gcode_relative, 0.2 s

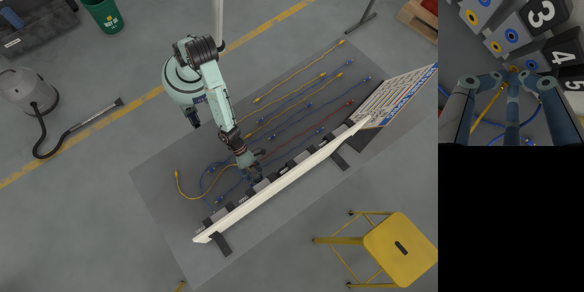R 651 -61 933, 81 5 -58, 27 -92 29, 3, tips 0 -12 146, 4 2 142, -8 8 146. Base. Camera 844 -285 2083, -35 13 -93, 54 84 -8

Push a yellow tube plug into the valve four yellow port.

G91 G1 X2.2 Y-0.7 Z0.1 A0.0 B0.0 C0.0 S0.0
M100 (thumb) 0.0 1.5 -1.1
M100 (index) -1.8 -1.5 -0.9
M100 (middle) 2.0 -1.4 -1.4
